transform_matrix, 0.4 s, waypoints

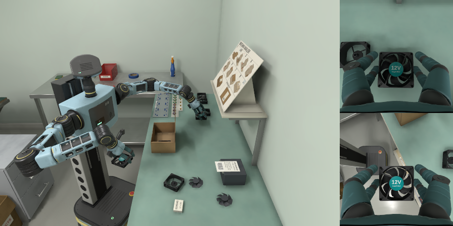R 379 -167 945, 0 47 -88, 100 0 0, 76, tips 19 -46 131, 19 46 131, -19 46 132, -19 -46 132. L 559 521 871, 53 23 -82, 40 -92 0, 76, tips 19 46 131, 19 -46 131, -19 -46 132, -19 45 132. Base. Camera 1016 -862 1698, -40 77 -49, 89 45 -3
right matrix: 0.002 1.000 -0.004 0.379 0.883 0.000 0.470 -0.167 0.470 -0.005 -0.883 0.945; gripper: 0.076; thumb: 0.019 -0.046 0.131; index: 0.019 0.046 0.131; middle: -0.019 0.046 0.132; ring: -0.019 -0.046 0.132
left matrix: 0.752 0.395 0.528 0.559 0.324 -0.919 0.226 0.521 0.574 0.001 -0.819 0.871; gripper: 0.076; thumb: 0.019 0.046 0.131; index: 0.019 -0.046 0.131; middle: -0.019 -0.046 0.132; ring: -0.019 0.045 0.132
base: 0.000 0.000 0.000

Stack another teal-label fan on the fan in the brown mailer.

right matrix: 0.002 1.000 -0.003 0.379 0.883 0.000 0.470 -0.167 0.470 -0.004 -0.883 0.945; gripper: 0.075; middle: -0.019 0.033 0.132; ring: -0.019 -0.031 0.132
left matrix: 0.900 -0.049 0.433 0.424 -0.066 -0.998 0.023 0.484 0.430 -0.049 -0.901 0.923; gripper: 0.077; index: 0.019 -0.045 0.131; middle: -0.019 -0.032 0.132; ring: -0.019 0.031 0.132
